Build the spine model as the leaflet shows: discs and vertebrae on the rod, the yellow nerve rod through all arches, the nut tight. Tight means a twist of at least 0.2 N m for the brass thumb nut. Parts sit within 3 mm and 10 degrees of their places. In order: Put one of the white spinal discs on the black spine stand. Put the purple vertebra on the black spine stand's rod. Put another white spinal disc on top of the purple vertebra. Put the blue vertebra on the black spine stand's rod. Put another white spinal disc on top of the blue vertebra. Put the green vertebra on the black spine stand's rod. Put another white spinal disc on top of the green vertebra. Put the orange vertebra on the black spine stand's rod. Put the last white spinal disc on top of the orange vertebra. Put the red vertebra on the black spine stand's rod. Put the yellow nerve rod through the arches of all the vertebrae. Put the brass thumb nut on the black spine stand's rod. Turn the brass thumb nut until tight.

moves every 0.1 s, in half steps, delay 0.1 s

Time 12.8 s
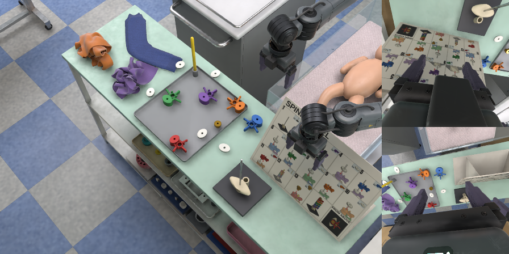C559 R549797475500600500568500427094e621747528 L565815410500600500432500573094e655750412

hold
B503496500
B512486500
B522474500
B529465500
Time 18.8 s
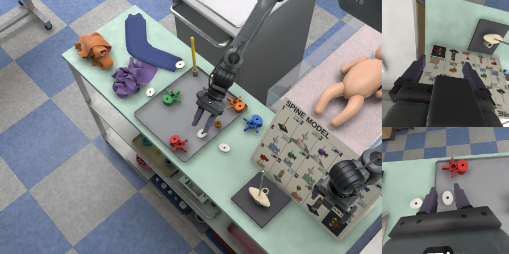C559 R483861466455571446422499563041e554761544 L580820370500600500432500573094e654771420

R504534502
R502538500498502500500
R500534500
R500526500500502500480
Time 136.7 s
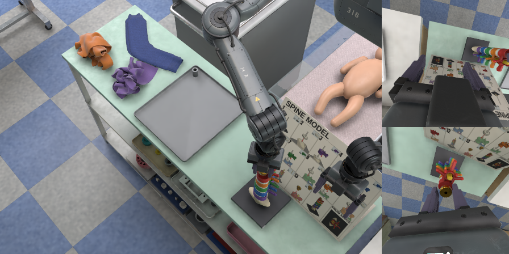C559 R533813397500600500597500474035e504716458 L578806368478596480432500573094e664782422

R500500500500386500500
R502500498500382498500e503464488
R500500498500382500500
R498498500500384500500
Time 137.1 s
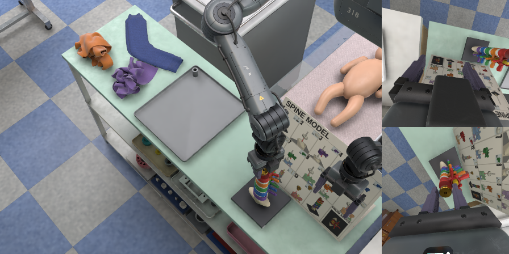C559 R533813397500600500583500556035e505710456 L578806368478596480432500573094e664782422

R502500502500384500500e507462488
R500500500500382500500
R500498498500382500500
R500498500500384500500e513464483
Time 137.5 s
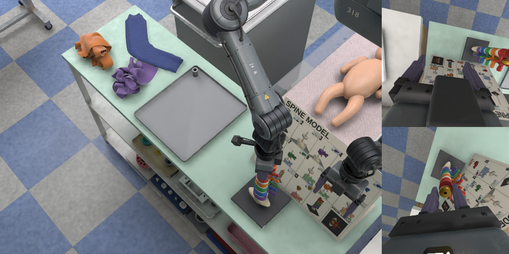C559 R533813397500600500509500600035e507702452 L578806368478596480432500573094e664782422

R500500502500384500500
R500500500500382498500e517462483
R500500500500384498500
R500498500500384500500e510486491
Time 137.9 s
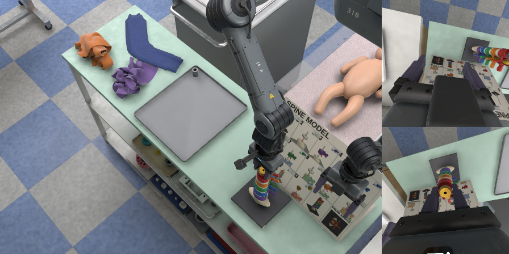C559 R533813397500600500428500570035e510694448 L578806368479596480432500573094e664782422

R500498500498382500500e498498502
R500500500498384500500e498504502
R500500500500384500500e500500500
R500500500500382500500e500500500
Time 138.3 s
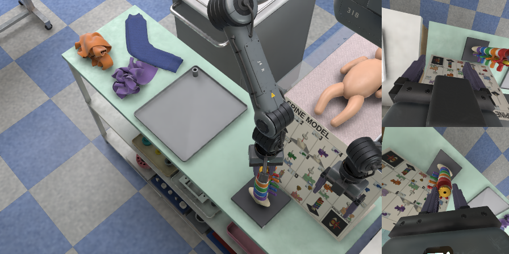C559 R533813397500600500401500488035e511692447 L578806368478596480432500573094e664782423

R500500500500382500500e500498500
R500500500500384500500e500502500
R500500500500384500500e500504500
R500500500500382500500
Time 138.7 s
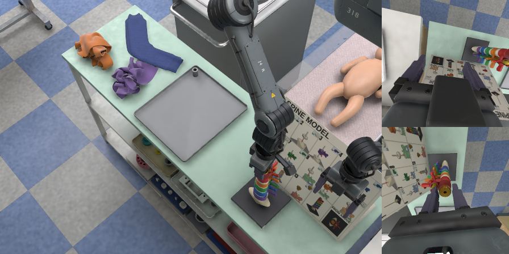C559 R533813397500600500447500415035e511692447 L578806368478596480432500573094e663782423

R500500500500382500500e515478487
R500498500500390500481
R500500500500434500500
R500500500500478500500
